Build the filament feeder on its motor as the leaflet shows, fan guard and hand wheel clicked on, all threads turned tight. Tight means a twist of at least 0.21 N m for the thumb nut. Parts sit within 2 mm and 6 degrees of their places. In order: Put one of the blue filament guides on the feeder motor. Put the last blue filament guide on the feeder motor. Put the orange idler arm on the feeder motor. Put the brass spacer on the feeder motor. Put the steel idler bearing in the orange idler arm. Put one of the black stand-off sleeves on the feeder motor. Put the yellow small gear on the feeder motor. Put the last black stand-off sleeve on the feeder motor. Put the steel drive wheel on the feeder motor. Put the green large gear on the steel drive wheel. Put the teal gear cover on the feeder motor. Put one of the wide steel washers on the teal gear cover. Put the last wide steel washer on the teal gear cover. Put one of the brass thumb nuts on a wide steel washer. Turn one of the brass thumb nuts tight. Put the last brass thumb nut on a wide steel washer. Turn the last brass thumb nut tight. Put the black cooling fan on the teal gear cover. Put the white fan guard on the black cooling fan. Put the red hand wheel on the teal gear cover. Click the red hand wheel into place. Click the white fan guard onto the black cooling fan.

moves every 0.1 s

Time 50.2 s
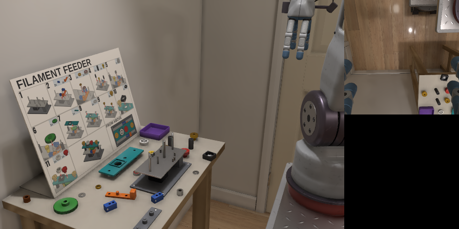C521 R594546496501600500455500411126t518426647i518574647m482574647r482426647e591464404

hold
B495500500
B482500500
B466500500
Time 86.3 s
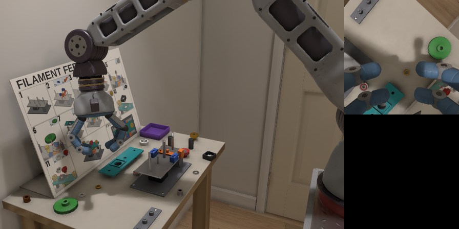C521 R456594431507597477404500473038t518470632i518524631m482523631r482477631e535493427

R492529498500504500500t500506499
R497530499t500505500
R499528499t500502499i500499499
R500526500t500503499i500496498m500496498r500504498
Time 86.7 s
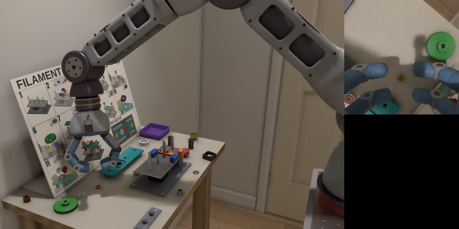C521 R454606430506597477403501477028t518477631i518520631m482521631r482479631e529498428

R501519500t500501500i500500499m500499500r500501500
R500510501t500501499i500499499m500498499r500502499
Rt500502500i500502501m500502501r500498501
hold
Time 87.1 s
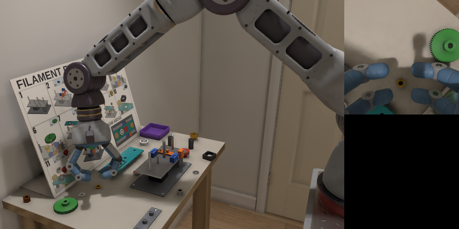C521 R454612431506597477403501477025t518479630i518519630m482519630r482481630e528500428

Rt500501501
hold
R500502500
R501512500
R502522500499500501500
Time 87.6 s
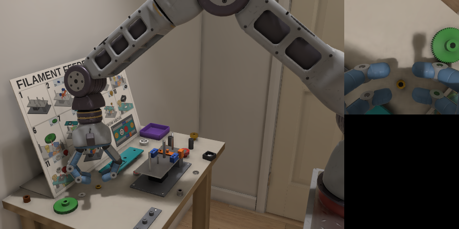C521 R454615431506597477403500477025t518479631i518520631m482521631r482479631e527501428

R502524500
R502519501500500500500
R500511500
hold
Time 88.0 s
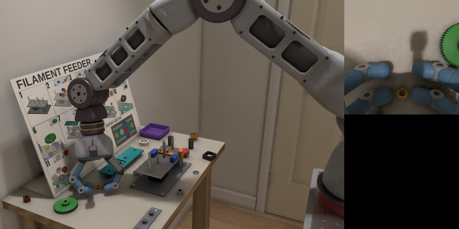C521 R454621431506597477403500477025t518479631i518520631m482520630r482479630e525504429

hold
R500501500
Rt500502500i500498500m500499500r500502500
R500502500t500506500i500495500m500495500r500505500
hold
Ri500495500r500505501
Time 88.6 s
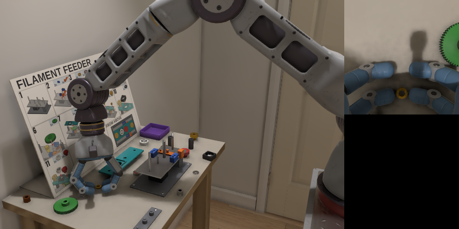C521 R454621431505597477403500477015t518485631i518516631m482516630r482483630e525504429

Rt500503500i500495500m500496501r500504501
Ri500495500m500496501r500504501
Rt500503500i500495500m500496501r500504501
Rt500503500i500495500m500496501r500504501
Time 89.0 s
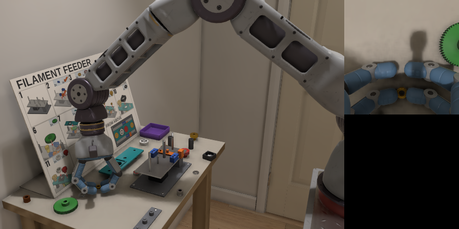C521 R454621431505597477403500477008t518487631i518511631m482513630r482487630e525504429

Rt500504500i500495500m500501500r500499500
Rt500504500i500495500m500501500r500499500
Rt500504500i500496500
Rt500504500i500497500
Rt500500499i500499499
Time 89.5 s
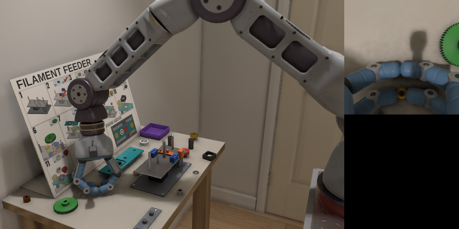C521 R454621431505597477403500477000t518492631i518506631m482513630r482487630e525504429

Rt500501498i500497497m500497499r500503499
hold
Ri500496498
Rt500502499
R501499500
R503490501i500497499
R508479503500498500500
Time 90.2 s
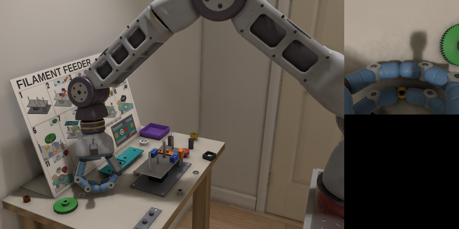C521 R455619431506597477403500477000t518492630i518505630m482512630r482487630e525503429

R520470508500495500500
R534468513500492500500
R544468517500490500500
R549471519500489500500
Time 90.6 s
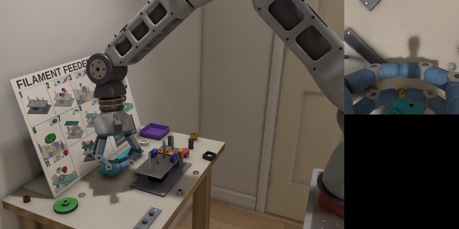C521 R467607435507597477405499467000t518492630i518505630m482512630r482487630e536491430

R551472520500488499500
R550473520500488499500
R548474519500488499500
R545478517500490499500
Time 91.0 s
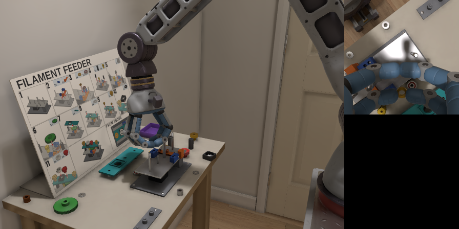C521 R488596443511597479412499452000t518492630i518505630m482512630r482487630e552480431

R535488514500492500500t500501499
R523497509500494499500
R511501505500497499500
Ri500498499
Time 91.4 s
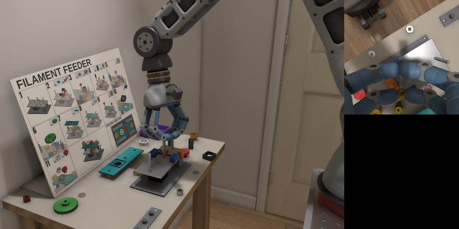C521 R499593447513597480417500445000t518492630i518505630m482512630r482487630e560476431

hold
R500500500
R500501500
R500502500
R500504499
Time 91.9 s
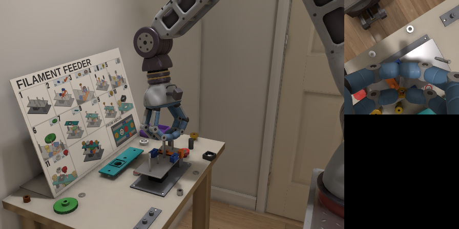C521 R499594447513597480417500445000t518492630i518505630m482512630r482487630e559476431

R500506499
R500509500
R500516500
R500523500
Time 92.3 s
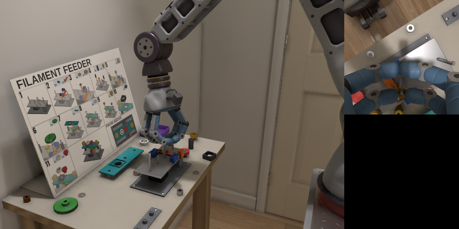C521 R499598447513597480417500445000t518492630i518505630m482512630r482487630e557477432

R500523500
R500518500
R500510500
hold
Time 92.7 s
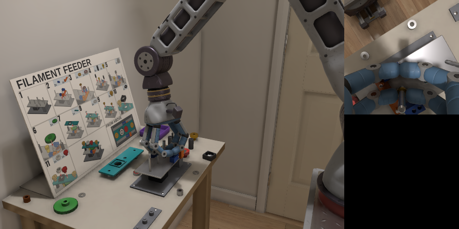C521 R499605447513597480417500445000t518492630i518505630m482512630r482487630e553480434

hold
Rt500501499
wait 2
R500492500
R500485500
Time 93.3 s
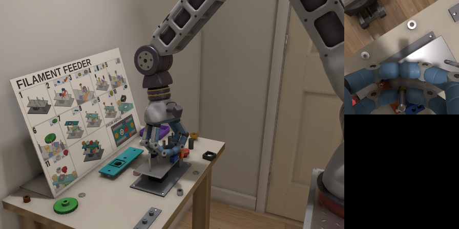C521 R499603447513597480417500445000t518491630i518505630m482512630r482487630e554479433

R500480500
R500480500
R500480500
R500482500
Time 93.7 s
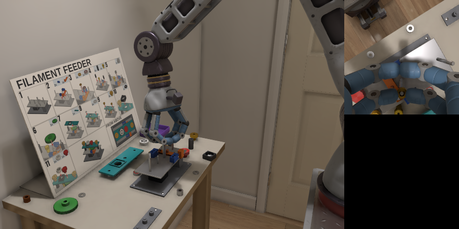C521 R499595447513597480417500445000t518491630i518505630m482512630r482487630e558476432

R500489500
hold
hold
hold
R499500501491500494500
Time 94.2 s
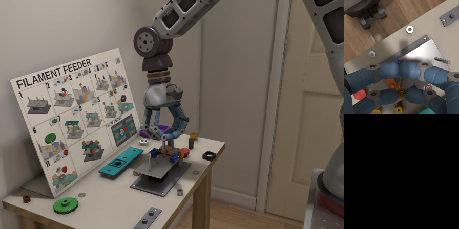C521 R499593447513597480417500445000t518491630i518505630m482512630r482487630e560476431

R499500501483500489500
R498502502485500491500
Rt500502499
R500500500499500499500
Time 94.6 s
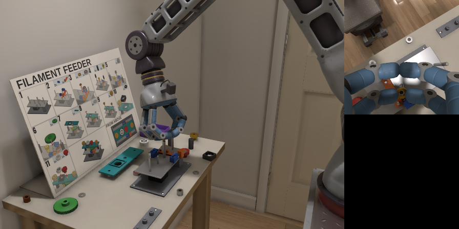C521 R499593447523590464417499445000t518491630i518505630m482512630r482487630e553481437

hold
hold
hold
R501502499509500506500
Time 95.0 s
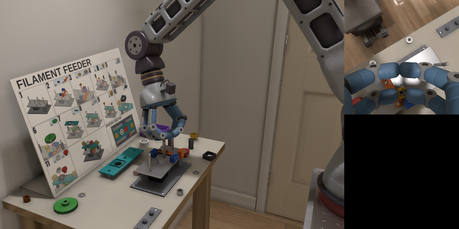C521 R499594447523591465417500445000t518492630i518505630m482512630r482487630e553481437

R501504499517500511500
R502504499514500510500
R500509500
R500516501
